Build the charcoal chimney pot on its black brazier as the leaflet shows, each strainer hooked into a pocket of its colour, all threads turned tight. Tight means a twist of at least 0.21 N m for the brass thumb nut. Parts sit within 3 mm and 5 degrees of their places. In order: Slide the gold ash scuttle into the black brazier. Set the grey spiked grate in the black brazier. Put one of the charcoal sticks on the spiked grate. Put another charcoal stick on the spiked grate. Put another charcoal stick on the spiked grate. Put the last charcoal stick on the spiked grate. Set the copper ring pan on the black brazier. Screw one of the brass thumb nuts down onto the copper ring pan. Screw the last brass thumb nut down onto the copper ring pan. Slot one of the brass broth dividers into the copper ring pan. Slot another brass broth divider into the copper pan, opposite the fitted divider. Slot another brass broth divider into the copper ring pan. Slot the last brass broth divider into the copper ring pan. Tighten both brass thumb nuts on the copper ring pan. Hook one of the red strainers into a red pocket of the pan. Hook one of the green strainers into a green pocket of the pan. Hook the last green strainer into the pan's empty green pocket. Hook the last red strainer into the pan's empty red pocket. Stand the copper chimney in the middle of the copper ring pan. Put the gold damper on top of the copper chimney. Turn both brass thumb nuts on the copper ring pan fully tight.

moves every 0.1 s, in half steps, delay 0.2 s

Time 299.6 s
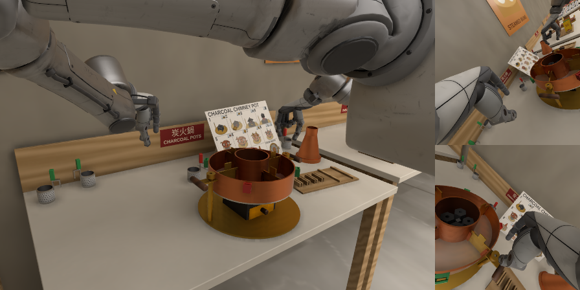C521 R562587511499600501422499563025t514523634i516579636m507547580r489544571e651485511 L457566438506595531486531406024t514478634i517421636m507453580r489457571e442493318

R501510498500500500500 L557498537490464500500
R504504498 L560502537490464500500
L559506535490464500500e490560604
R501500498 L556510536488464499500e496556613
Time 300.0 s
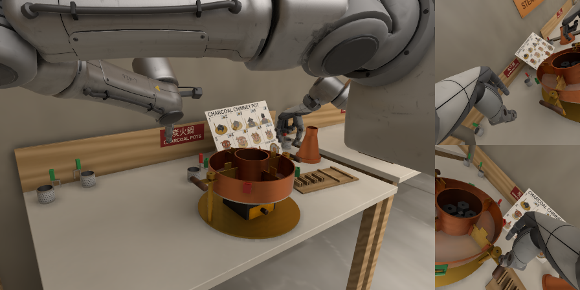C521 R562592512500600499420501560025t514522634i516579636m507547580r489544571e652488512 L467566445499597525508525404024t514478634i517421636m507453580r489457571e439506329

L556514536488464499500e504556622
L554520535488464499500
L550526534490464497500
L547532531490464497500
